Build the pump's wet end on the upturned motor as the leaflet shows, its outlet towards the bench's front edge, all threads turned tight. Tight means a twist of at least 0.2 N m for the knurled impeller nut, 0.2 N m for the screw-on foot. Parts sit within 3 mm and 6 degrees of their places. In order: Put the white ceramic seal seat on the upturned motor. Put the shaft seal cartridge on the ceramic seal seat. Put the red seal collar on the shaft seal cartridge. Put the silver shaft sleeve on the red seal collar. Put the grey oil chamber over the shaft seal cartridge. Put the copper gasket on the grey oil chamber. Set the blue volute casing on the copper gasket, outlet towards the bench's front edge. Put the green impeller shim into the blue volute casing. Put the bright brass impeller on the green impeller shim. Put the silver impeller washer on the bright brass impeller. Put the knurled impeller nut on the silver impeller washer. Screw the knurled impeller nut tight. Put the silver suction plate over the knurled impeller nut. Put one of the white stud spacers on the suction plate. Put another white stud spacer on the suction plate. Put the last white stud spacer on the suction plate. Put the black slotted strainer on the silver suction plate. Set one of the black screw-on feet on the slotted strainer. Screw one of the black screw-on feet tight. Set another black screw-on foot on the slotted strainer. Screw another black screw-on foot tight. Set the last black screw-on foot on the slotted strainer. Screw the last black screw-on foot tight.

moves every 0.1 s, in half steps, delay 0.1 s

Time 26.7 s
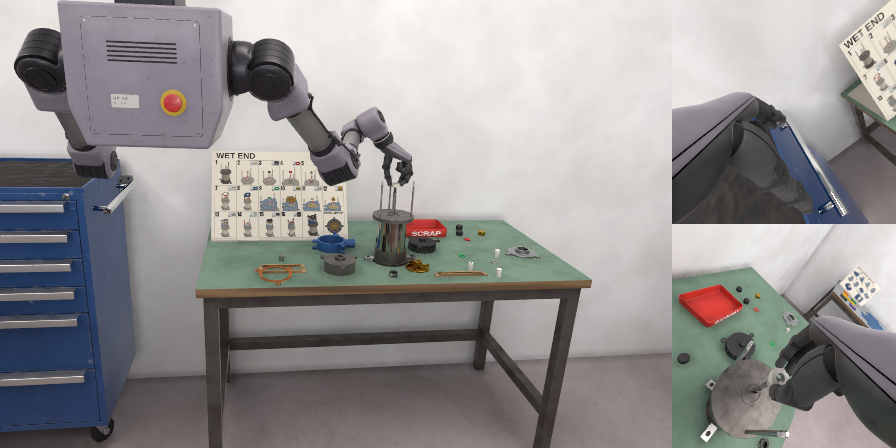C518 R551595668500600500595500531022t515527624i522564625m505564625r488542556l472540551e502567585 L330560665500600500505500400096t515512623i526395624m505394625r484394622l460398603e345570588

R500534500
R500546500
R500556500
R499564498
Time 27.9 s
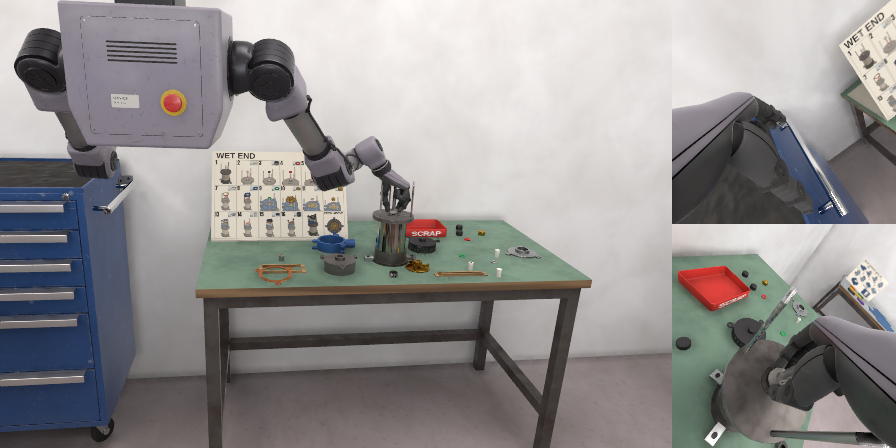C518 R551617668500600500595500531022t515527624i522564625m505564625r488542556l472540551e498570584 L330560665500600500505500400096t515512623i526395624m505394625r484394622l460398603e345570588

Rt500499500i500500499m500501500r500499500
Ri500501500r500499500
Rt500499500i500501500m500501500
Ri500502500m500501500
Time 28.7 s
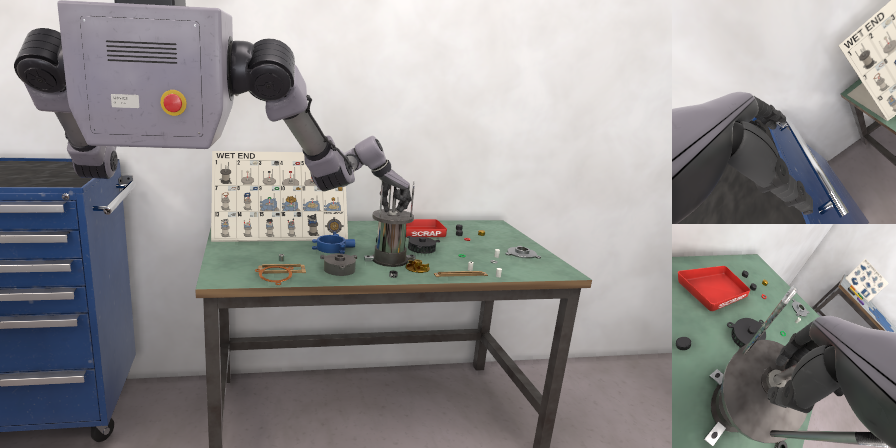C518 R551617668500600500595500531032t515522625i522569625m505569625r488541558l473539553e498570584 L330560665500600500505500400096t515512623i526395624m505394625r484394622l460398603e345570588

R500498500r500499506l500499505
R500482500
R500460500r500501503
R500434500l500500501
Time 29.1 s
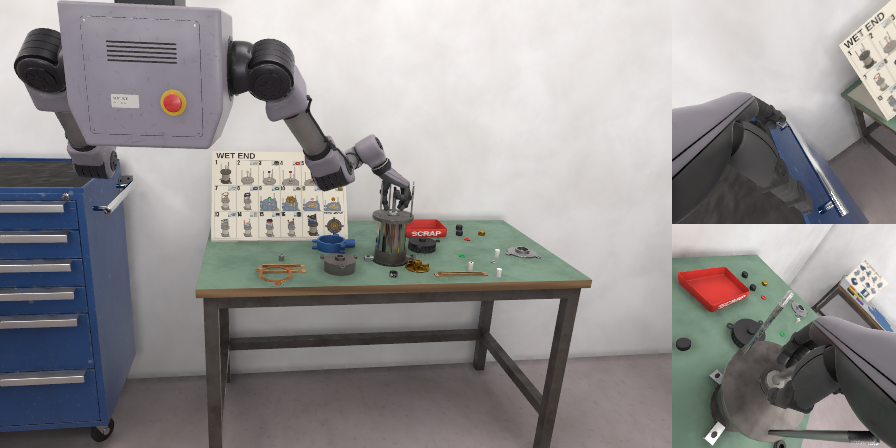C518 R551614668500600500595500531035t515522625i523571625m505571625r489540565l473538558e498570584 L329560665500600500505500400096t515512623i526395624m505394625r484394622l460398603e345570588

R500414500r500500501
R501402502
R501400502
R500412500
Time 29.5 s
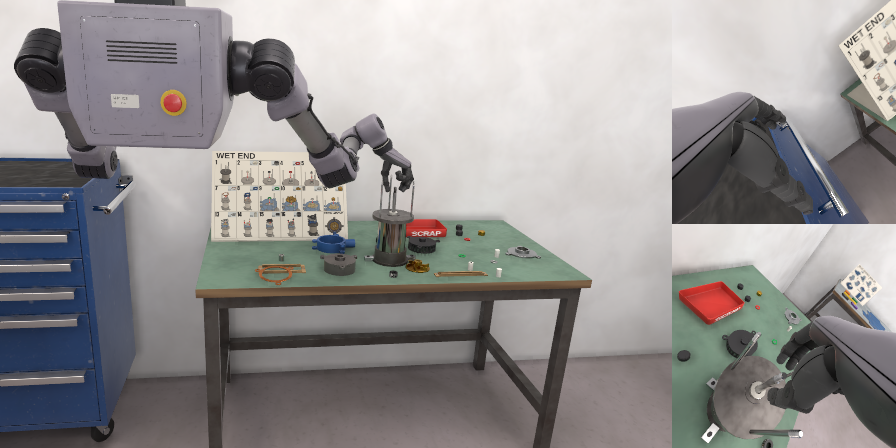C518 R551597668500600500595500531035t515522625i523571625m505571625r489540566l473538559e501568584 L330560665500600500505500400096t515512623i526395624m505394625r484394622l460398603e345570588

R500434500
R500462500
R500484500
hold
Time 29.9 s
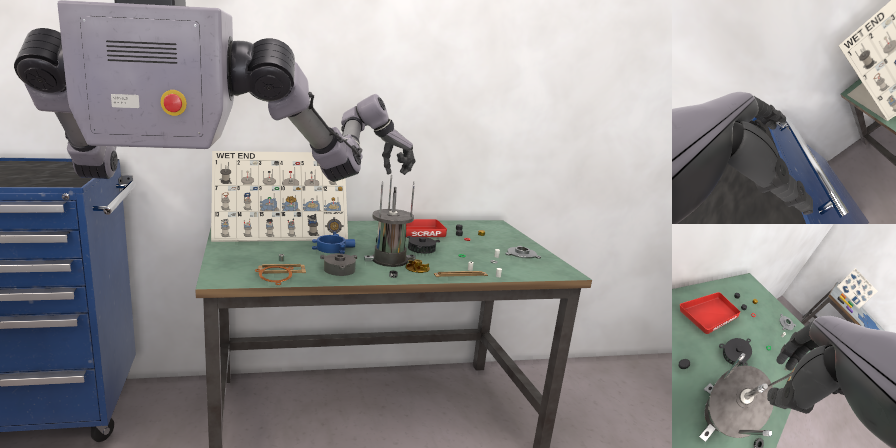C518 R551585668500600500595500531035t515522625i523571625m505571625r489540566l473538559e503564587 L330560665500600500505500400096t515512623i526395624m505394625r484394622l460398603e345570588

hold
R511494469500504500500i500501500m500501500
R519488435500510500500
R529498407500516500500
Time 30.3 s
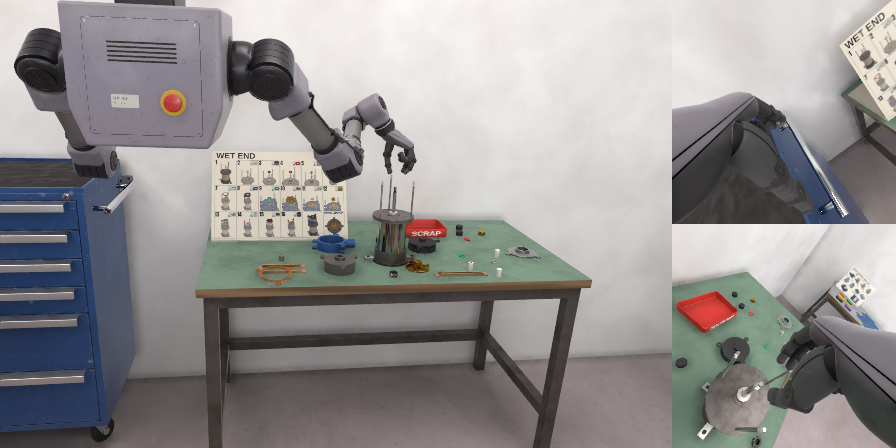C518 R552584665500600500596500530035t515522625i523572625m505572625r489540566l473538559e505564585 L329560665500600500505500400096t515512623i526395624m505394625r484394622l460398603e345570588

R528520401500518500500
R518552415498518501500
R507582433498514501500
R496602450
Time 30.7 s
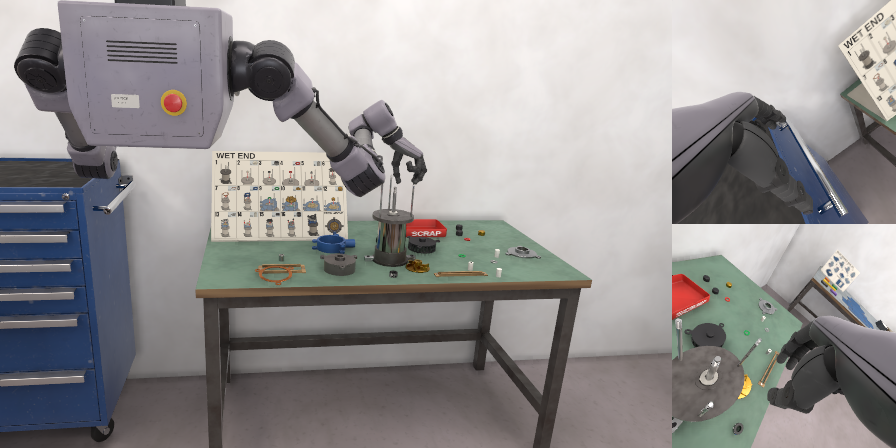C518 R557590646500600500598500517036t515522625i523572625m505572625r489540566l473538559e517568567 L330560665500600500505500400096t515512623i526395624m505394625r484394622l460398603e345570588

R486606462500500500500
R481610469500494500500
R477612470500490500500
R477610467500488500500
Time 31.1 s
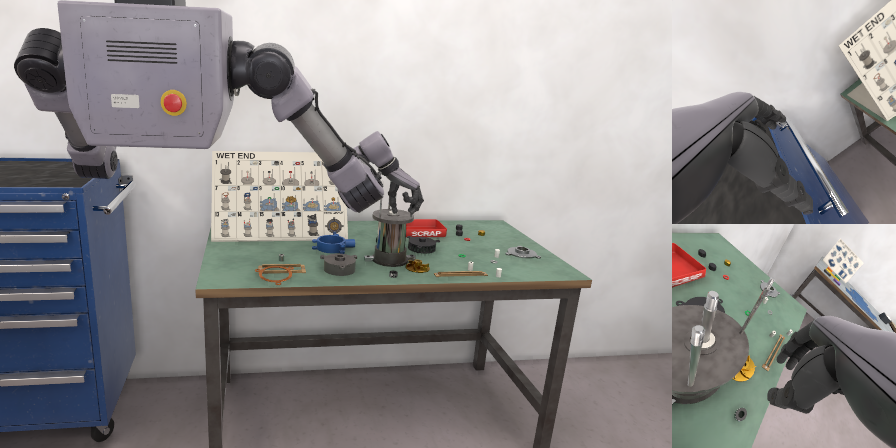C518 R554612639500600500598500519036t515522625i523572625m505572625r489540566l473538559e515574554 L329560665500600500505500400096t515512623i526395624m505394625r484394622l460398603e345570588

R479610466501486502500
R480610468501486502500
R482604471500488500500
R489592479500492500500
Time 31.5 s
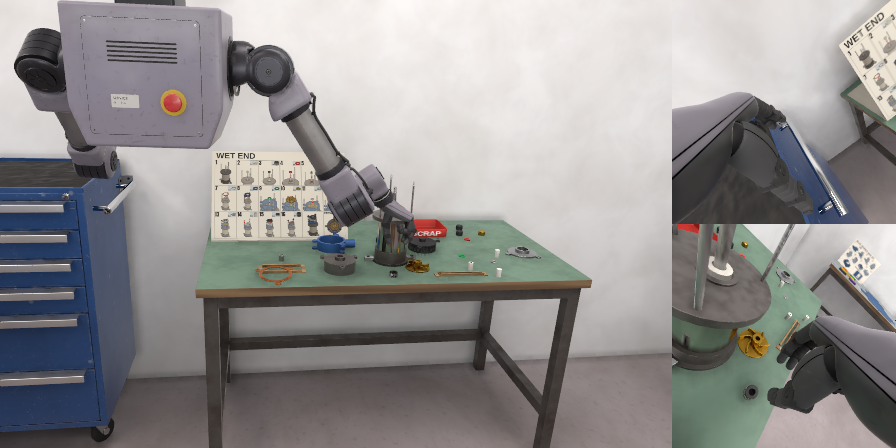C518 R550635632500600500596501528036t515522625i523572625m505572625r489540566l473538559e509580545 L330560665500600500505500400096t515512623i526395624m505394625r484394622l460398603e345570588

R493572488502494499500
R498540496
R499514498
R500500500500500500500
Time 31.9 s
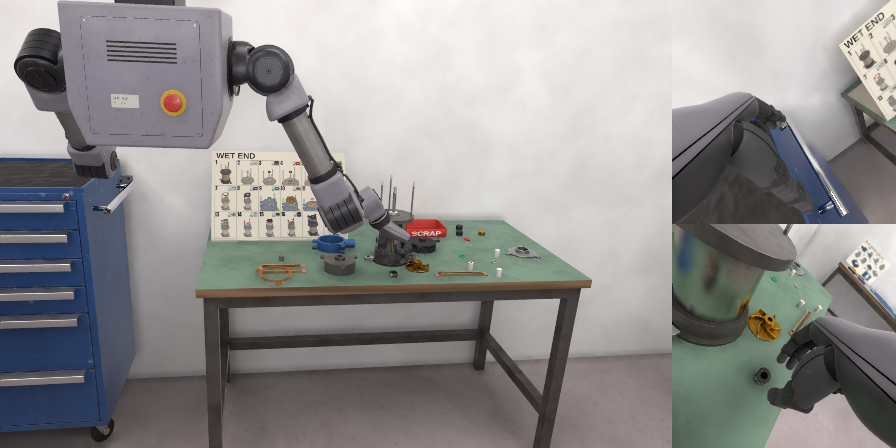C518 R549648630500600500595500531036t515522625i523572625m505572625r489540566l473538559e504584543 L329560665500600500505500400096t515512623i526395624m505394625r484394622l460398603e345570588

hold
R501502502
R506518511
R510538518
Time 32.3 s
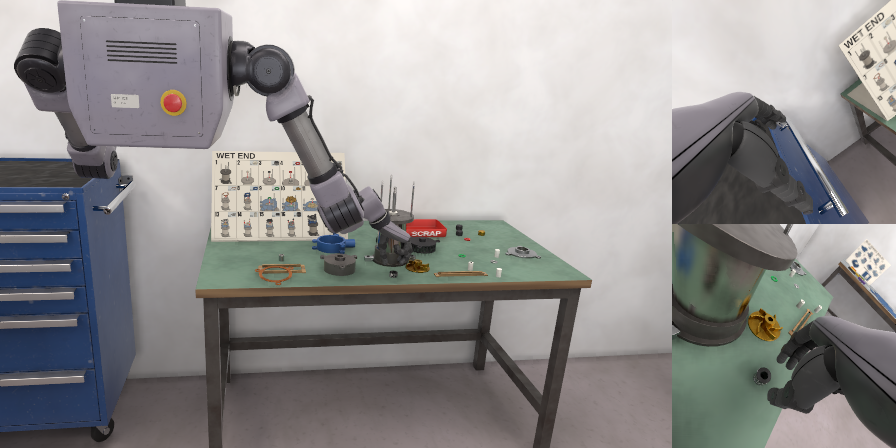C518 R549648630500600500595500531036t515522625i523572625m505572625r489540566l473538559e504584543 L330560665500600500505500400096t515512623i526395624m505394625r484394622l460398603e345570588

R508546519
R504540511
R502532504
R501524502
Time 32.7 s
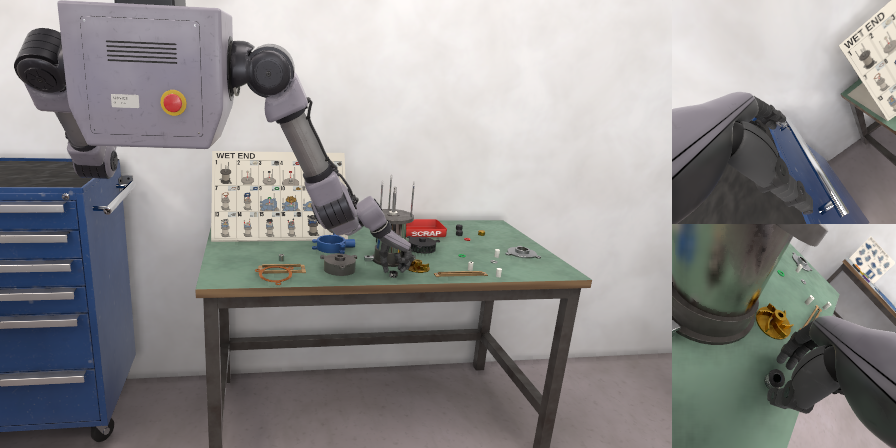C518 R550657633500600500595501531036t515522625i523572625m505572625r489540566l473538559e500585550 L329560665500600500505500400096t515512623i526395624m505394625r484394622l460398603e345570588

R500514500
hold
hold
hold
Rt500503500i500499500m500498500
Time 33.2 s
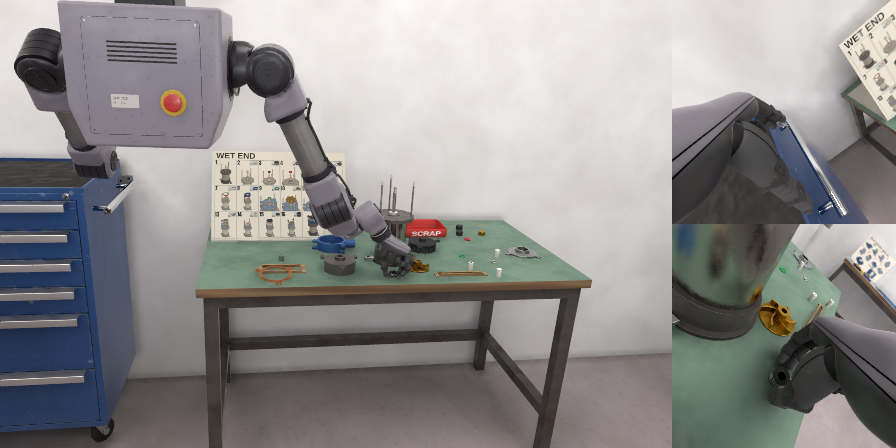C518 R550659633500600500595500531036t515522625i523572625m505572625r489540566l473538559e499585552 L330560665500600500505500400096t515512623i526395624m505394625r484394622l460398603e345570588

Rt500506500i500496500m500495500
Rt500506500m500495500
Rt500506500i500496500m500495500
Rt500505500i500496500m500495500
Rt500505500i500496500m500495500
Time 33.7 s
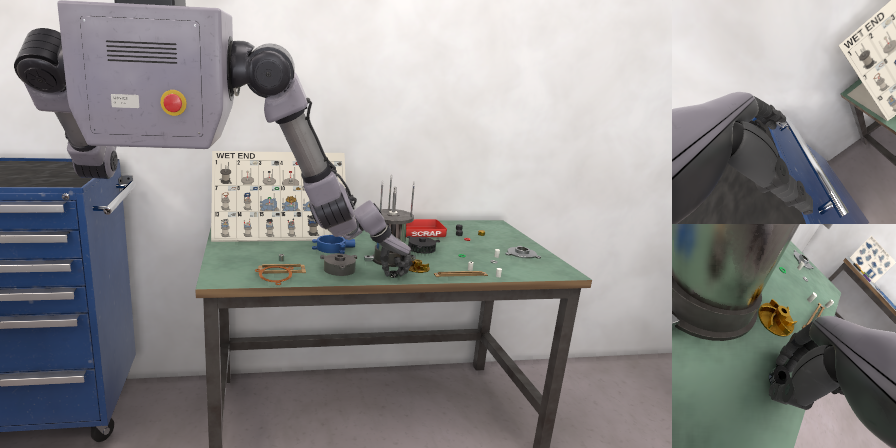C518 R550659633500600500595500531025t515528625i522568625m505567625r489540566l473538559e499585552 L330560665500600500505500400096t515512623i526395624m505394625r484394622l460398603e345570588

Rt500500499i500496500m500499500
Rt500503499i500499500m500499499
Rt501509497i500498499m500496498r500500499
Rt501514497i500496499m500494498r500500497l500500497
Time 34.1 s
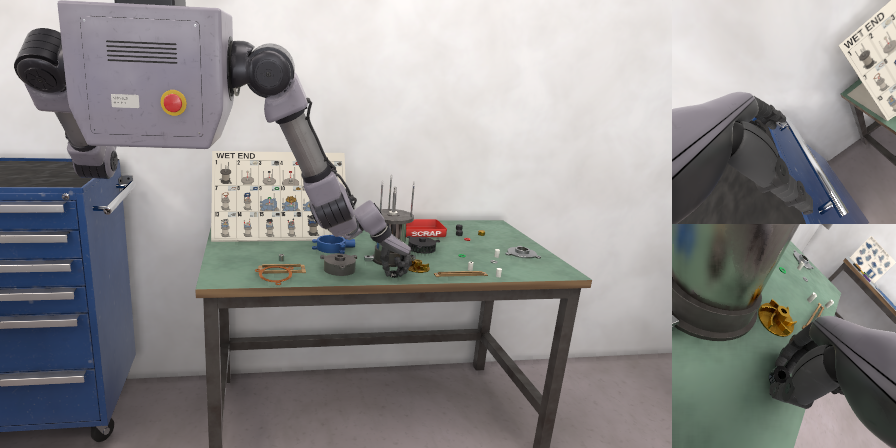C518 R550659633500600500595500531022t515529625i522565625m505565626r489540566l473538559e499585552 L330560665500600500505500400096t515512623i526395624m505394625r484394622l460398603e345570588

Rt501512497
Rt501510498r500500497
Rr500500497l500500498
Rl500500498
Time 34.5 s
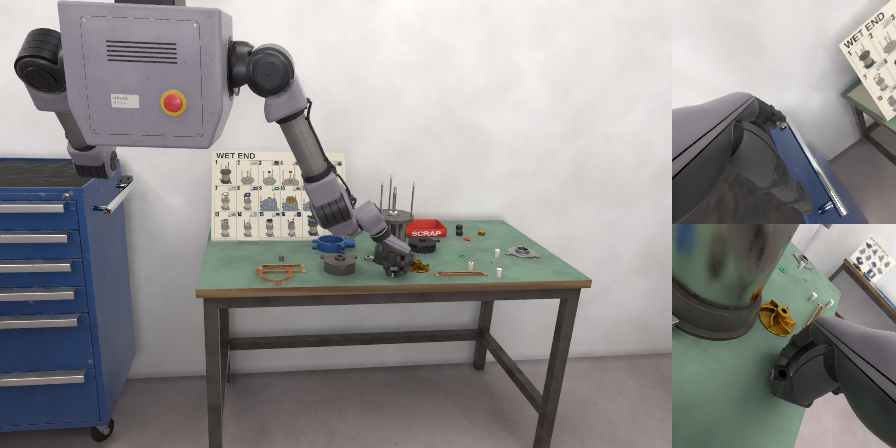C518 R550659633500600500595500531019t515531624i522566625m505565625r489540563l473538556e499585552 L330560665500600500505500400096t515512623i526395624m505394625r484394622l460398603e345570588

Rr500500497l500500498
hold
R500490500r500501497l500501498
R500478500
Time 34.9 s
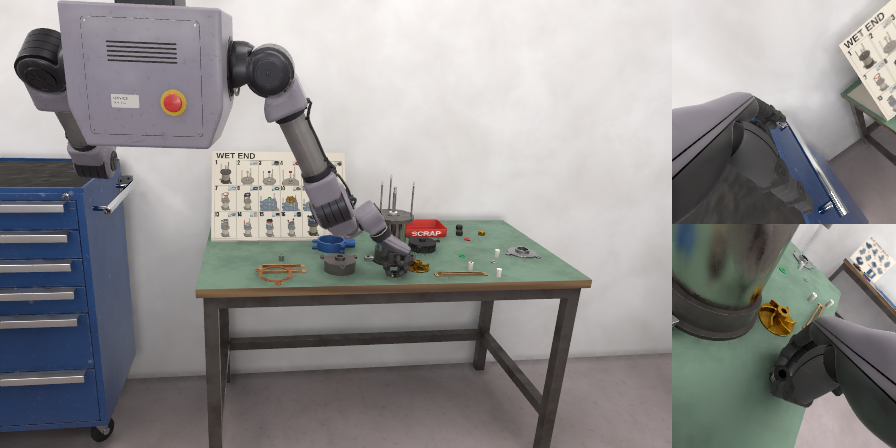C518 R550659633500600500595500531019t515531625i522566625m505565625r489540559l473538554e499585552 L330560665500600500505500400096t515512623i526395624m505394625r484394622l460398603e345570588

R500458500
R502438499500502500500r500501498l500501498
R504414503500504500500
R506398503498508501500t501511497i500494498m500494498r500501499
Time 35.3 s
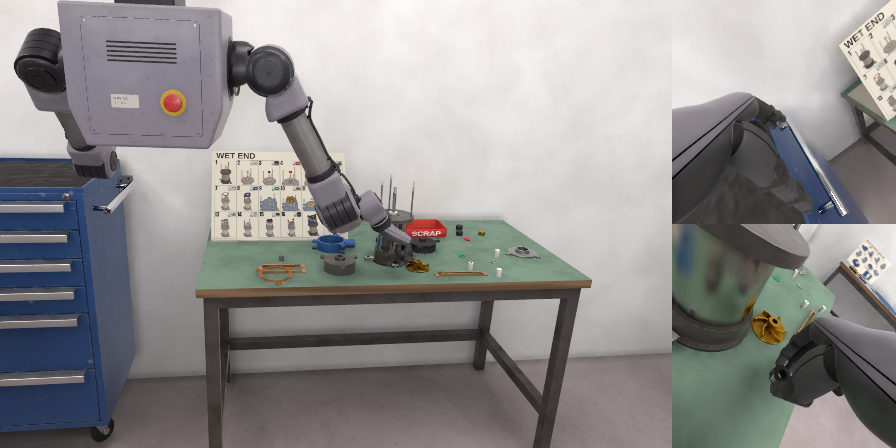C518 R550649633500600500595500530019t515531625i522566625m505565625r488541557l472539552e502584548 L329560665500600500505500400096t515512623i526395624m505394625r484394622l460398603e345570588

R510384506498512501500t501513496m500493497r500502499l500501499
R513384507498514501500t501514496i499493498
R515386510500514500500
R514384513500514500500
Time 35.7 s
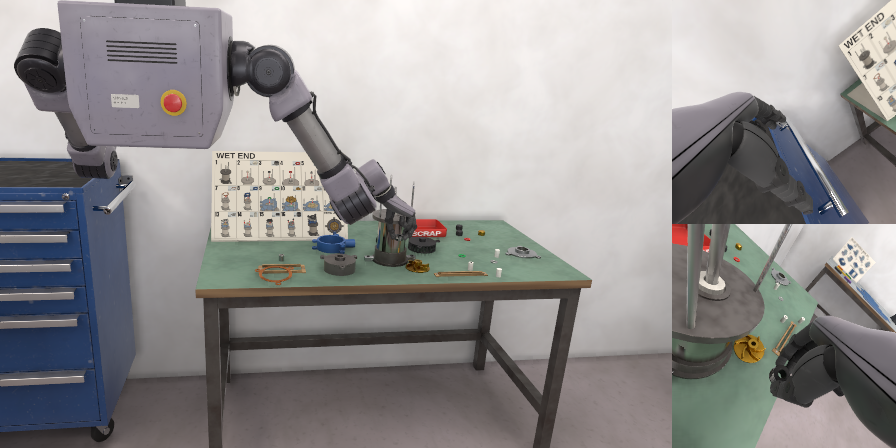C518 R552626634500600500597500522019t515531624i522566625m505564625r488543555l472540550e511579547 L330560665500600500505500400096t515512623i526395624m505394625r484394622l460398603e345570588

R517382518498512501500
R517384523498508501500
R515388533
R511392542500498500500
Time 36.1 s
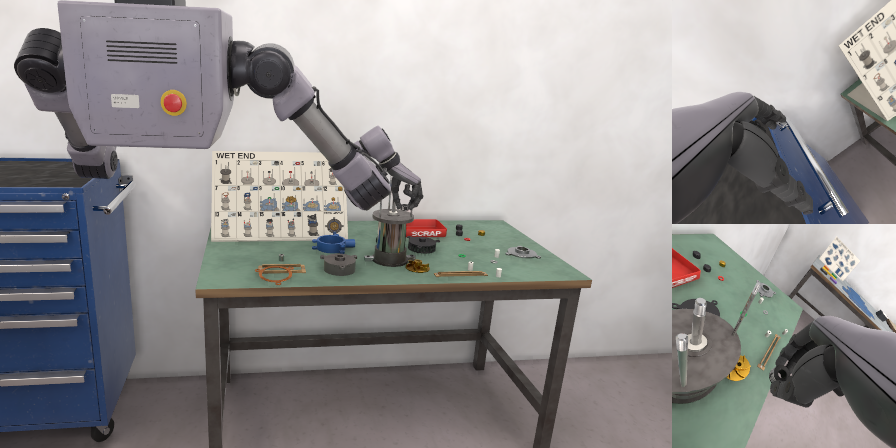C518 R556599639500600500599500515019t515531624i522565625m505564625r488543555l472540550e520570555 L330560665500600500505500400096t515512623i526395624m505394625r484394622l460398603e345570588

R505404559500492500500
R500416575500488500500
R489448593498484501500
R478476601500482500500
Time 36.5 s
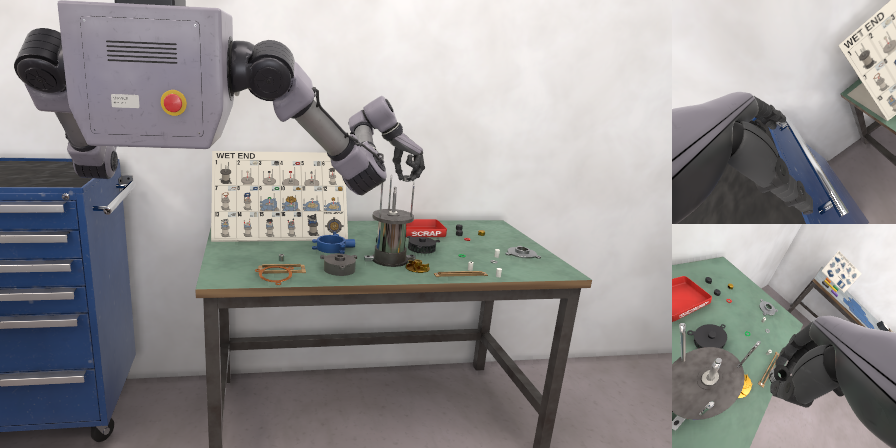C518 R556584651499600500598500521019t515531624i522565625m505564625r488543555l472540550e517567568 L330560665500600500505500400096t515512623i526395624m505394625r484394622l460398603e345570588

R475504591499484498500
R478518569501488497500
R487518539
hold
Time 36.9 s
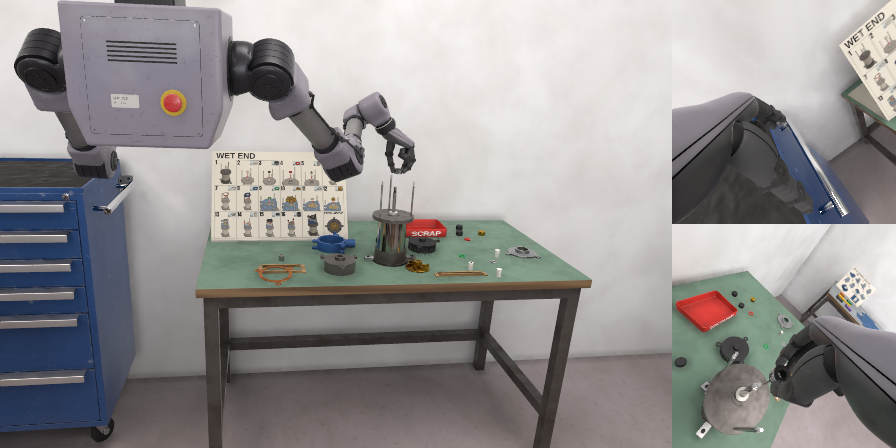C518 R551584668500600499595501531019t515531624i522565625m505564625r488543555l472540550e504564587 L329560665500600500505500400096t515512623i526395624m505394625r484394622l460398603e345570588

hold
hold
hold
hold
R497524499
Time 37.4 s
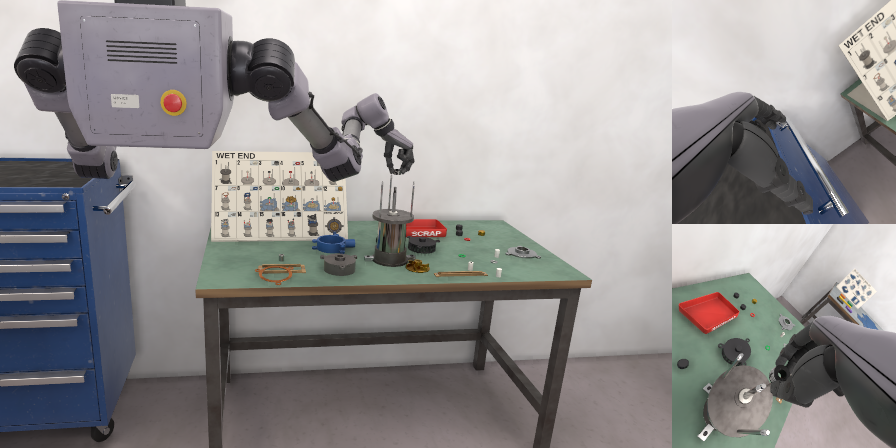C518 R551585668500600500595500531019t515531624i522565625m505564625r488543555l472540550e503564587 L330560665500600500505500400096t515512623i526395624m505394625r484394622l460398603e345570588

R495546498
R494552497
R497542499
R500532500
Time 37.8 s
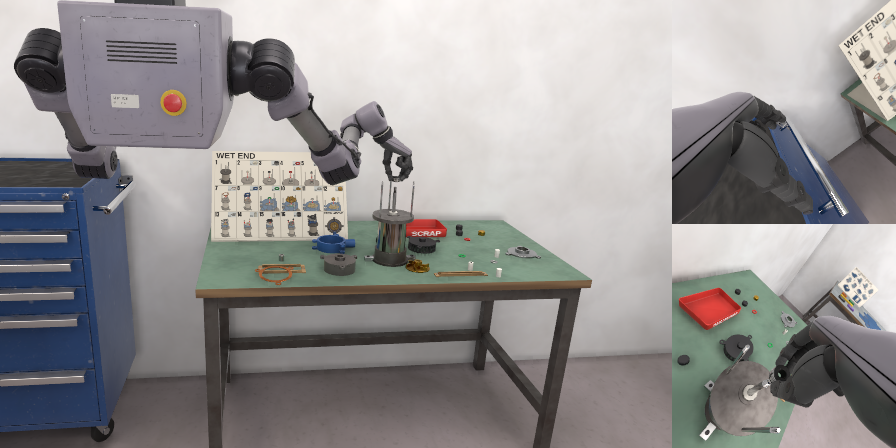C518 R551592668500600500595500531019t515531624i522565625m505564625r488543555l472540550e502566585 L329560665500600500505500400096t515512623i526395624m505394625r484394622l460398603e345570588

R500526500
R500526500
R500534500
R500546500
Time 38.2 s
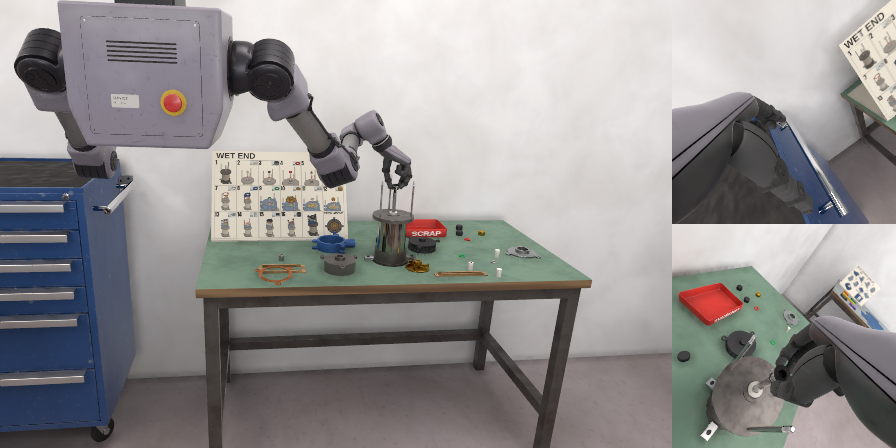C518 R551598668500600500595500531019t515531624i522565625m505564625r488543555l472540550e501568584 L330560665500600500505500400096t515512623i526395624m505394625r484394622l460398603e345570588

R500556500
R500562500
R498562501
R498546501
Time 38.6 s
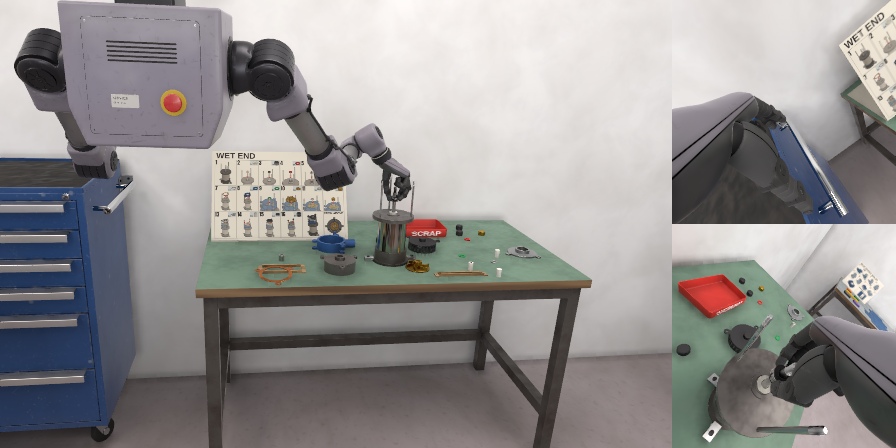C518 R551610668500600500595500531019t515531624i522565625m505564625r488543555l472540550e498570583 L330560665500600500505500400096t515512623i526395624m505394625r484394622l460398603e345570588

R500532500
R500516500
hold
hold
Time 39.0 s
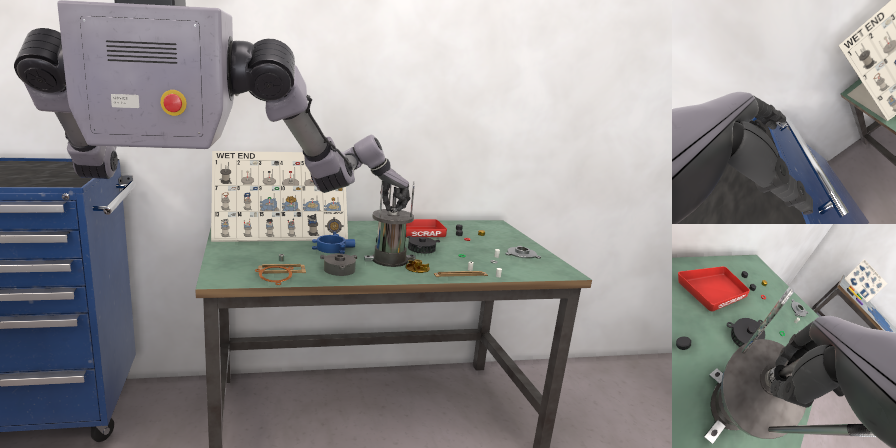C518 R551616668500600500595500531019t515531624i522566625m505565625r488543555l472540550e498571583 L330560665500600500505500400096t515512623i526395624m505394625r484394622l460398603e345570588

hold
Rt500507498i500496499m500496499
Rt501500500i500499500m500499500
Rt500499500i500501500m500501500
Ri500501500
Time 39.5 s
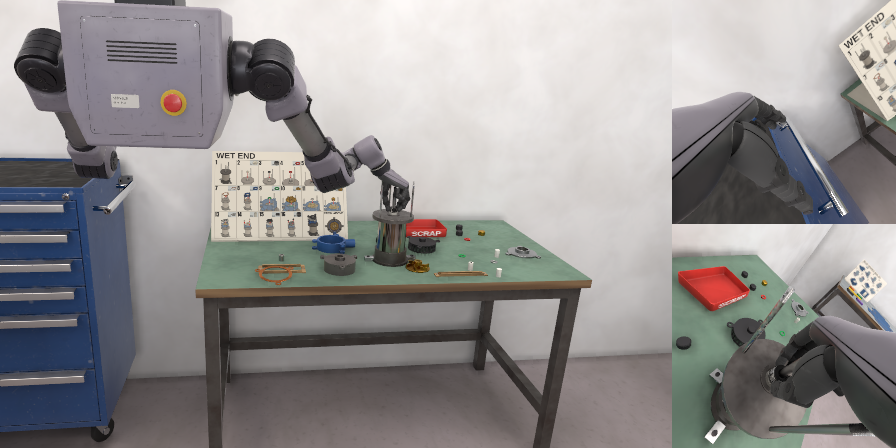C518 R551616668500600500595500531021t515530625i522566625m505565626r488543555l472540550e498571583 L330560665500600500505500400096t515512623i526395624m505394625r484394622l460398603e345570588

Rt500499500i500501500m500501500
Ri500501500m500501500
Rt500495500i501505500m500505500
Rt500494500i501505500m500506500r500498504l500499504
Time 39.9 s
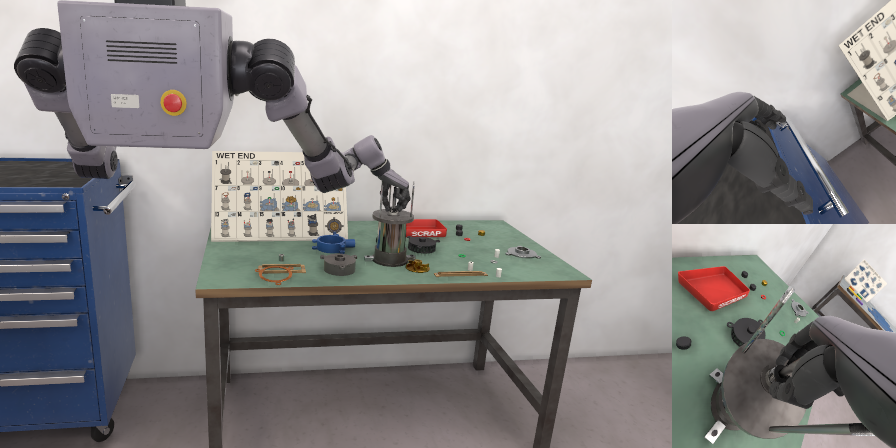C518 R551616668500600500595500531023t515529625i522567625m505567626r488543555l472540550e498571583 L330560665500600500505500400096t515512623i526395624m505394625r484394622l460398603e345570588

Rm500504500r500497506l500499505
Ri500501500m500500499r500499506l500499505
R500490500i500499500m500499500r500499506l500499504
R500472500i500498500m500499500r500499505l500499504
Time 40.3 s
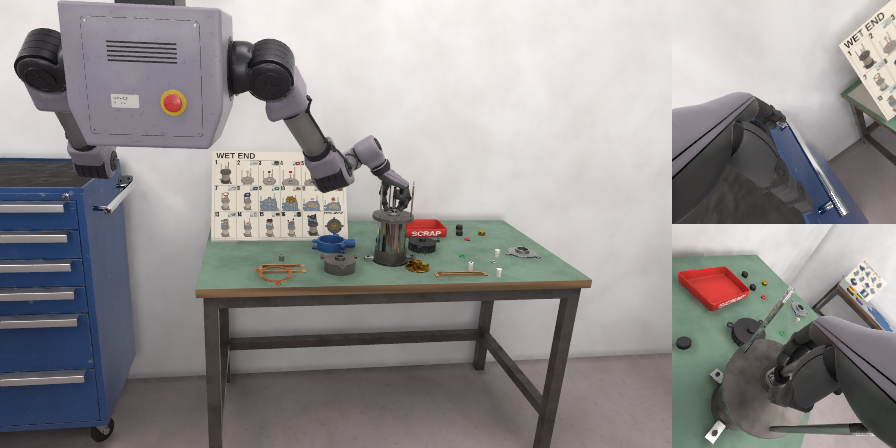C518 R551616668500600500595500531034t515523625i523572625m505571625r489541561l473539555e498571583 L330560665500600500505500400096t515512623i526395624m505394625r484394622l460398603e345570588

R500448500l500499503
R502426499l500499502
R502410499
R501402502
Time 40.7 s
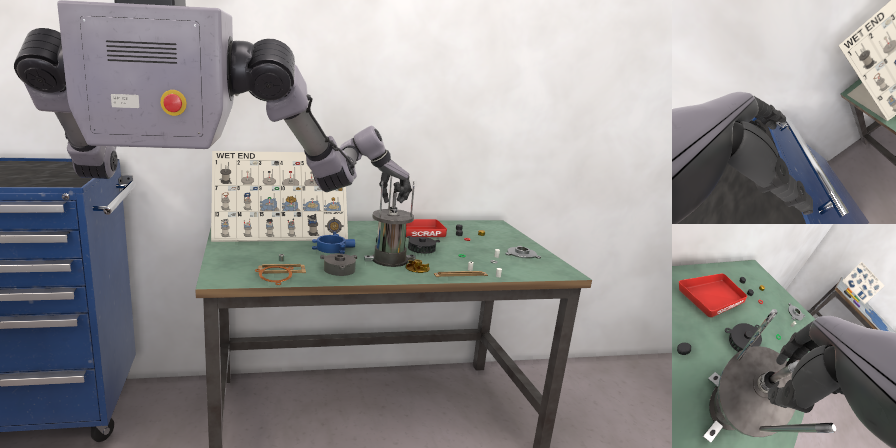C518 R551604668500600500595500531032t515523625i523570625m505571625r489540566l473538559e501569583 L329560665500600500505500400096t515512623i526395624m505394625r484394622l460398603e345570588

R499406503
R500424500
R500446500
R500476500
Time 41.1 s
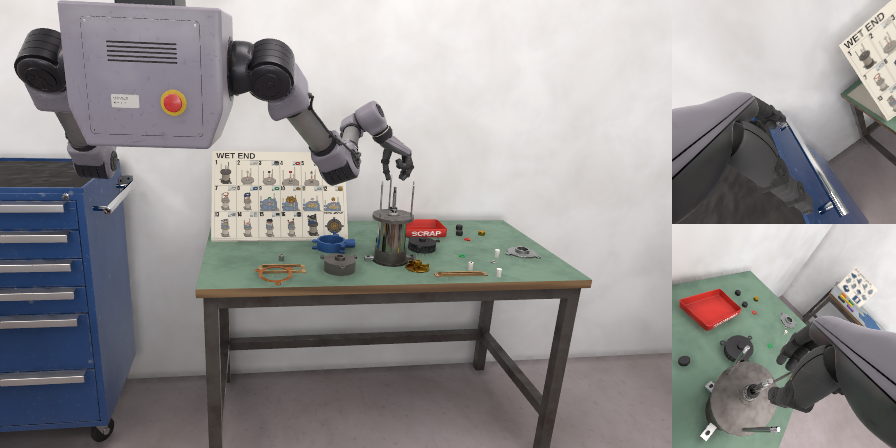C518 R551588668500600500595500531032t515523625i523570625m505571625r489540566l473538559e503566585 L330560665500600500505500400096t515512623i526395624m505394625r484394622l460398603e345570588

R500494500
hold
hold
R514494476500502500500
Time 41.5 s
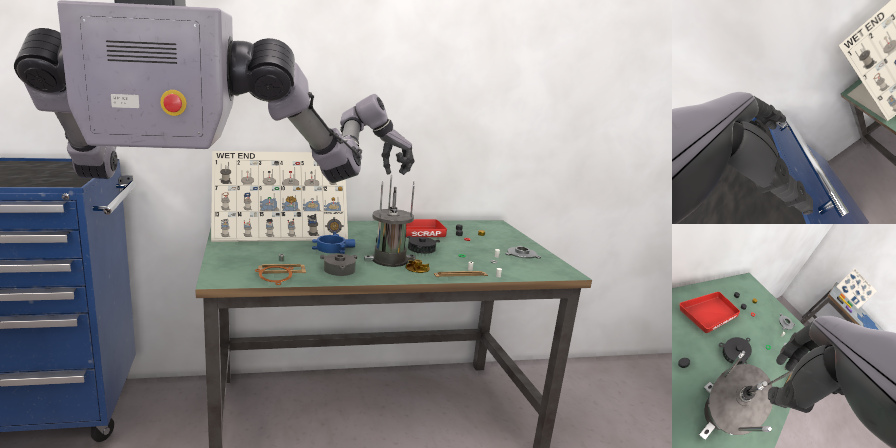C518 R551585668500600500595500531032t515523625i523570625m505571625r489540566l473538559e503565586 L330560665500600500505500400096t515512623i526395624m505394625r484394622l460398603e345570588

R530490450
R543494424500504500500
R545508419498506501500
R542528418498510501500
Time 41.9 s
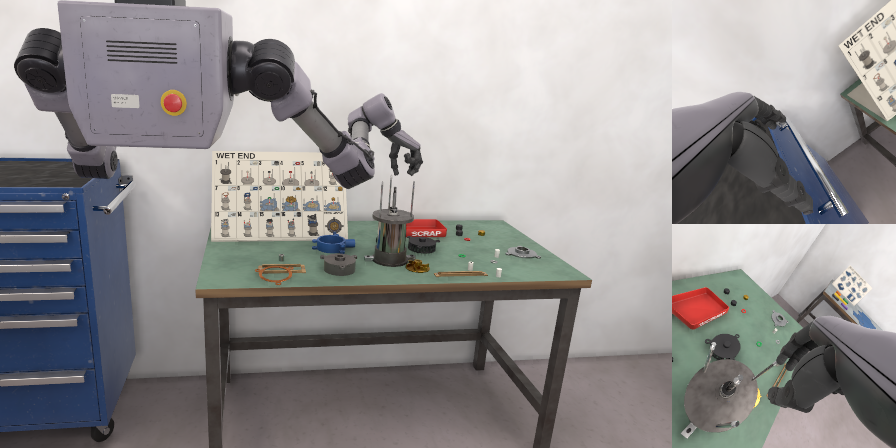C518 R558584654500600500596500528032t515523625i523570625m505571625r489540566l473538559e515566573 L330560665500600500505500400096t515512623i526395624m505394625r484394622l460398603e345570588

R538546424500514500500
R534564433501514502500
R529576441501514502500
R524584448500510500500
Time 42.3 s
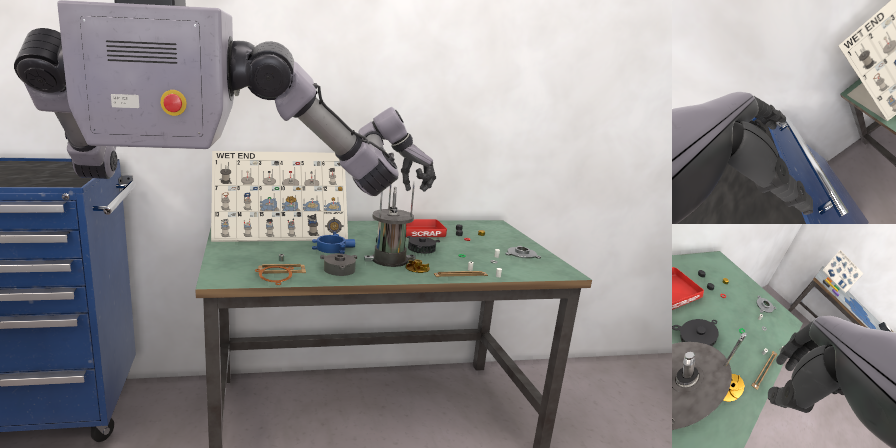C518 R565596641500600500598500519032t515523625i523570625m505571625r489540566l473538559e525565556 L330560665500600500505500400096t515512623i526395624m505394625r484394622l460398603e345570588

R522582452500508500500
R519568460500506500500
R517550468500504500500
R510528481500502500500
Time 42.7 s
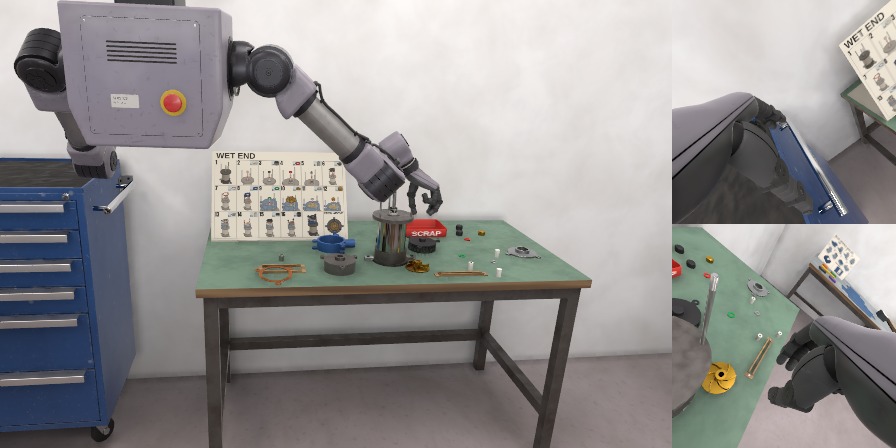C518 R569610633500600500599500515032t515523625i523570625m505571625r489540566l473538559e526566549 L329560665500600500505500400096t515512623i526395624m505394625r484394622l460398603e345570588

hold
hold
hold
hold
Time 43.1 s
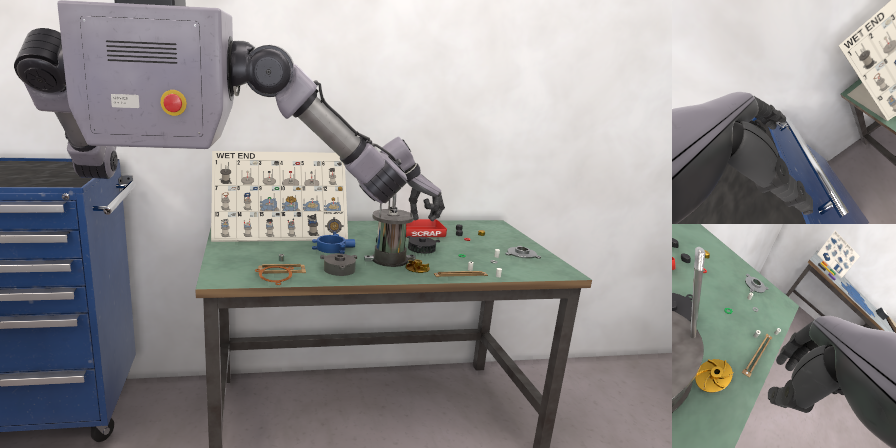C518 R570612631500600500599500514032t515523625i523570625m505571625r489540566l473538559e527566546 L330560665500600500505500400096t515512623i526395624m505394625r484394622l460398603e345570588

B502496501
B506489504
B511480507
B516473510
B520466512
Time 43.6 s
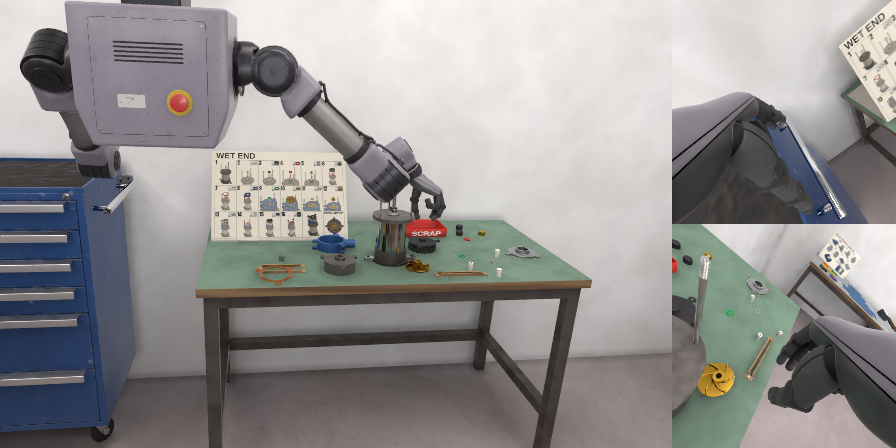C518 R572612635500600500599500515032t515523625i523570625m505571625r489540566l473538559e530566550 L332560666500600500506500400096t515512623i526395624m505394625r484394622l460398603e348570590

B524459515
B527453517
B530447519
B533443520
